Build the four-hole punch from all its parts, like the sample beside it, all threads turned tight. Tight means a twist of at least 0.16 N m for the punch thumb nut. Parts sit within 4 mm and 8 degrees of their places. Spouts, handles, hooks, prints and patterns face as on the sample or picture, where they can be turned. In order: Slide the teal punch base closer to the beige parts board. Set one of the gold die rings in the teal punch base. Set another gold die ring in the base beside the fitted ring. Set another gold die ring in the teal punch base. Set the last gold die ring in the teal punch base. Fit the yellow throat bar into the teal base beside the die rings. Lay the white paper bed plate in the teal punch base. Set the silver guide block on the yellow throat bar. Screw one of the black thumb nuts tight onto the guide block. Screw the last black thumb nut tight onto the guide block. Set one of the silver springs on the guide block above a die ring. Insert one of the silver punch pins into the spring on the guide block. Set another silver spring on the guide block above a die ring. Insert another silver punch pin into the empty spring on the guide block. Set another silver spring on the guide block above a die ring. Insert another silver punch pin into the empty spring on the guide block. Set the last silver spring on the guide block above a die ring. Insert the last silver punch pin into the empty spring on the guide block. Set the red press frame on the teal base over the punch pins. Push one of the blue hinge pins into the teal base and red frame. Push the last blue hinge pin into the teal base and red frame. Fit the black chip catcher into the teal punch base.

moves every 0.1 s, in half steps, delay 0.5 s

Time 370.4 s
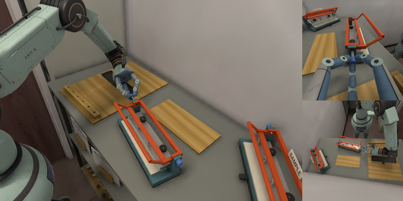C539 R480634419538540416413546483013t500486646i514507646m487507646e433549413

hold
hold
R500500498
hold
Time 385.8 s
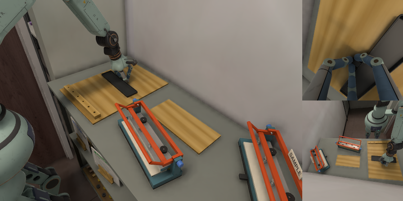C539 R469651479526594521426534441010t500492644i514505646m486505646e415522427

R500492500m516494492
R500496500
hold
hold
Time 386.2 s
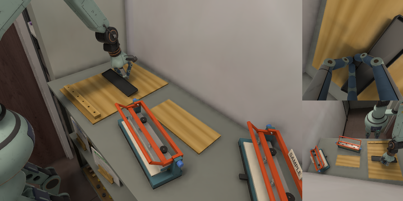C539 R469645479527594522426534441009t500492644i514506646m486506646e414519426

hold
R500498498500502502500
R501498494500510502500
R503498490500518502500
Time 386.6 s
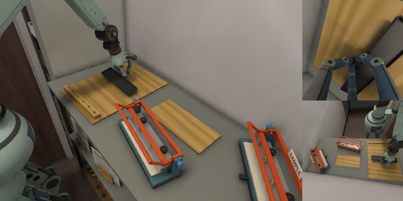C539 R469644479527594521426534441009t500492643i514506646m486506646e413518425

R503496488498526502500
R502494484498532502500
R502494482498536502500
R502496480498536500500
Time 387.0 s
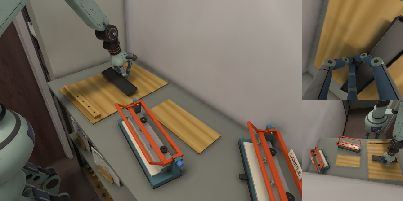C539 R469644479526594521425534443009t500492643i514506646m486506646e413518425

R502494480498538500500
R500494478498538502500t500503499i483494491m517495491
R498494476500538502500
R497494474500538502500
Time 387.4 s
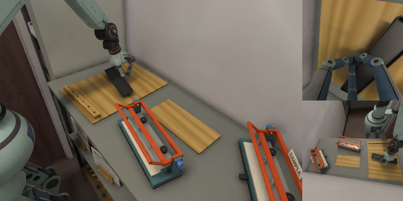C539 R470643476529595515415532459009t500492643i514506646m486506646e412517425

R495494474500538502500
R493494475498538502500
R493496475498538502500
R493496473500538500500
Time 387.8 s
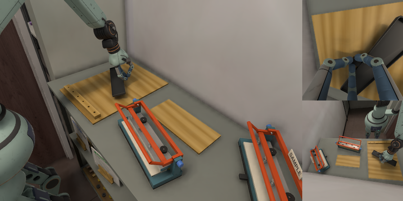C539 R470642471531595506406531485010t500492644i514506646m486506646e411517425

R491496471500538500500
R489494471500538502500
R487496473500538502500
R487496473500536502500
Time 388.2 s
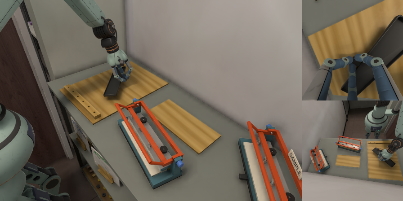C539 R469641465530595496406530512010t500492644i514506646m486507646e411516424

R485496471500538502500
R485496471500538502500
R483496472500538502500
R483498474500536502500
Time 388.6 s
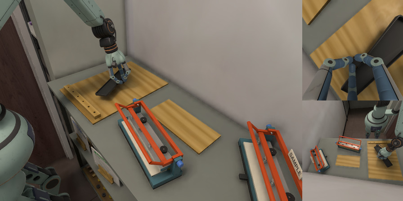C539 R467640458528595488413530539010t500492644i514506646m486507646e410515424

R481498474500536502500
R479500474500538502500
R479500474500538502500t500502499i482495491
R479500474500538502500
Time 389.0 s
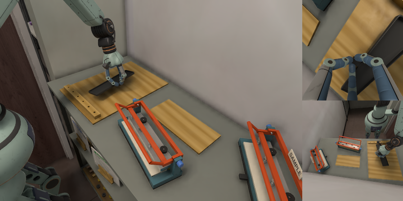C539 R463639452522596481428529562010t500492644i514506646m486507646e410513422

R481498474500536500500
R479498474502538500500
R477500476502538502500
R476500476500538502500m518495490
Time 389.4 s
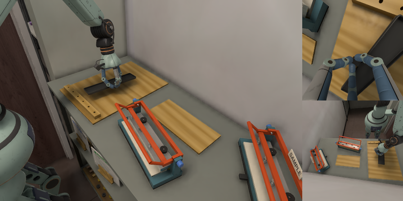C539 R459639446515596476448529581010t500492644i514506646m486507646e410512421

R476500478500538502500
R478500478502536500500
R478500478502536500500
R476500478502538502500
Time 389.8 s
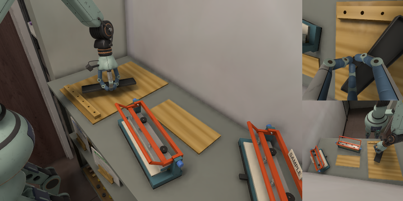C539 R454639440508596473473528592010t500492644i514506646m486507646e410511419

R476500480502538502500
R476500480500536500500i482495490
R476498482500538500500
R476498484502538500500
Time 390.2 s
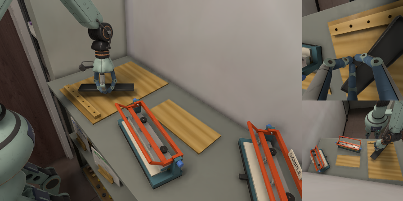C539 R449639435500596472501528596010t500492644i514506646m486507646e410509417

R476500484502538500500
R476500482502536500500
R476500482502538500500
R476498484502538500500
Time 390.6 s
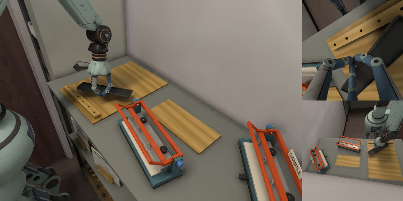C539 R443640431492596474528527592010t500492644i514506646m486507646e410508414

R478500486500538500500t500501500
R480500486500536500500
R482500482502534500500
R488498477502530500500
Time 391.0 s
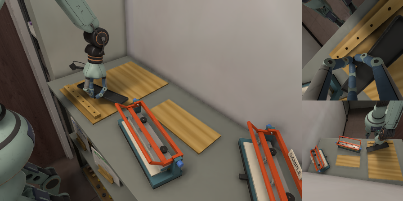C539 R438640427485597479553526580010t500492644i514506646m486507646e409506411

R496500464500524500500
R505502453500516500500
R516502444500508500500
R524500435500504500500
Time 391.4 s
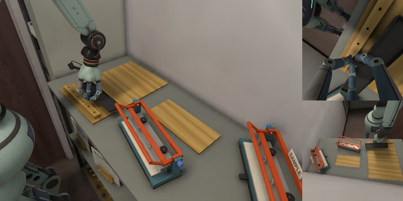C539 R433640424480597484574525562010t500492644i514506646m486507646e409504409

R527500431
R527502429
R527502429
R529502429i481495490
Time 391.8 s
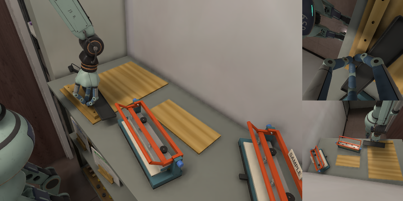C539 R432640415478597488583525549010t500492644i514506646m486507646e409502404

R531502431
R531504433
R531506433
R530506437i482496490
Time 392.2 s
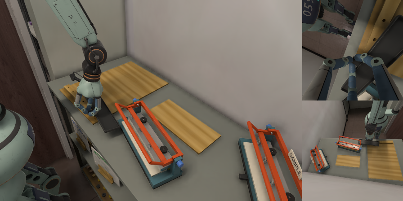C539 R438640400477597489584525548010t500492644i514506646m486507646e413502396

R518504462
R505502487
hold
R500498502
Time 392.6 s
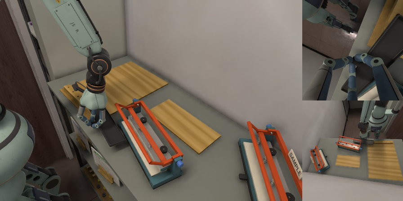C539 R445641385477597489584525549010t500492644i514506646m486507646e417503389

hold
Rt500501500
R509500485
R522504458
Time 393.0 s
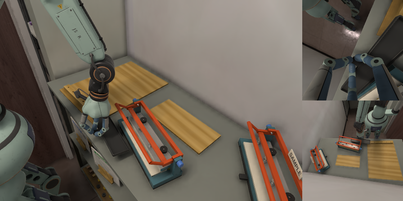C539 R448642378477597488584525549010t500492644i514506646m486507646e420505384

R532508436
R535508430
R536506434
R532506438
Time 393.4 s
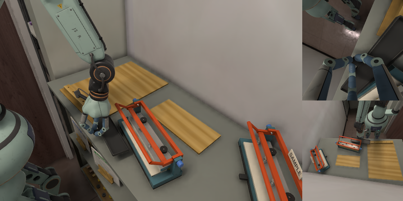C539 R448642378477597488584525549010t500492644i514506646m486507646e420505385

R527506445
R522506456
R515502472
R509500485
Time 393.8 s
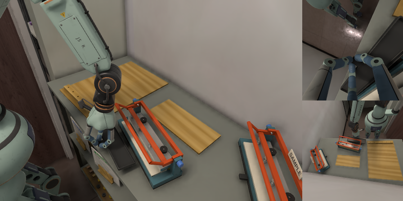C539 R455644364477597489584525549010t500492644i514506646m486506646e424508378

hold
Rm519495490
hold
hold
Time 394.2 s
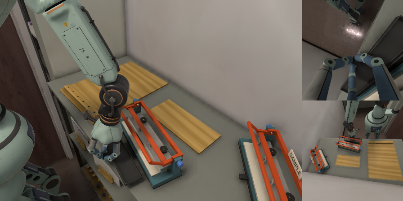C539 R461645353477597489584525549010t500492644i514506646m486506646e428511371

R502504502
R502510504
R505516508498498500500
R507518509
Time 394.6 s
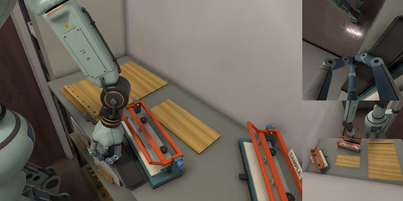C539 R462645352477597488584525549010t500492644i514506646m486507646e429512370

R509514509
R511506507500500498500
R509500505500500496500
R504498502502500496500
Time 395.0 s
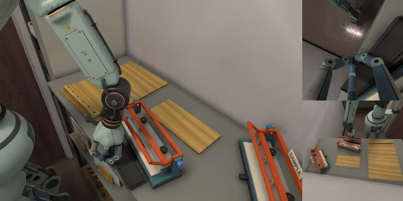C539 R462647353477597488583526549010t500492644i514506646m486507646e429512371

R502496500503500494500
R502496500503500494500
R502496500503500494500i482495490
R504500500504500496500
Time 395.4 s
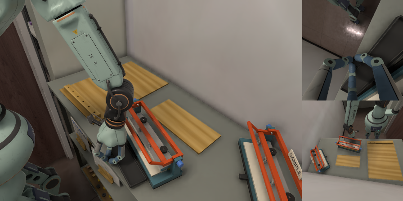C539 R464650354478597487583526549010t500492644i514506646m486507646e432515372

R506504501504500496500
R508506501504500496500
R506504501
R504504502
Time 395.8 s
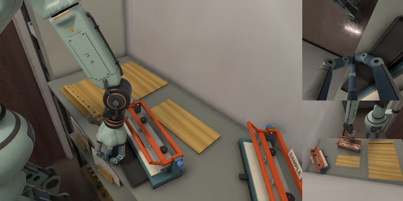C539 R465649355482598489584521550010t500492644i514506646m486507646e431514372

hold
hold
hold
R500498500502500498500
